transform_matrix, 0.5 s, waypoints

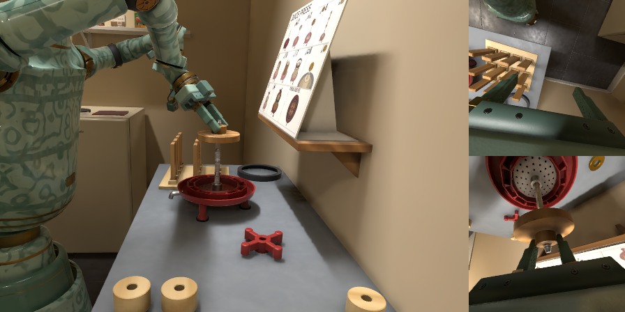R 533 -6 227, 62 -32 -72, 46 89 1, 37. L 389 425 276, 0 0 -100, 0 100 0, 110. Base. Camera 485 -851 362, 10 96 -24, 99 -10 4
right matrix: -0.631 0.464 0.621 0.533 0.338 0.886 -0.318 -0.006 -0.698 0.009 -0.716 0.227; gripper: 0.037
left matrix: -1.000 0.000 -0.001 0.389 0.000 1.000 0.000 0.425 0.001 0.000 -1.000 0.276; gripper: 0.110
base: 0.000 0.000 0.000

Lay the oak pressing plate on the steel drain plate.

right matrix: -0.631 0.463 0.623 0.533 0.337 0.886 -0.317 -0.006 -0.699 0.010 -0.715 0.132; gripper: 0.026
left matrix: -1.000 0.000 0.000 0.389 0.000 1.000 0.001 0.426 0.000 0.001 -1.000 0.276
